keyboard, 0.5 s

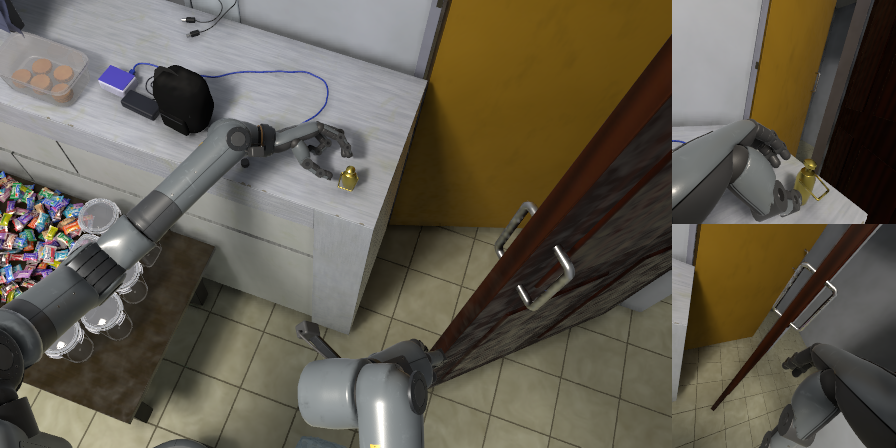R 117 861 175, 0 100 0, 90 0 43, 96, tips 17 -13 122, 29 106 124, 6 107 125, -13 40 67. L 43 1039 635, 72 57 -40, -61 25 -75, 41, tips 17 -19 123, 26 -77 125, 6 -77 124, -13 -40 66. Camera 1904, 4 90 43, 100 -4 0

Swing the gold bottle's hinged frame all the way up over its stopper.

L> d21 f20 s17 x12 thumb 0 -5 -1 index 0 4 0 middle 0 4 0
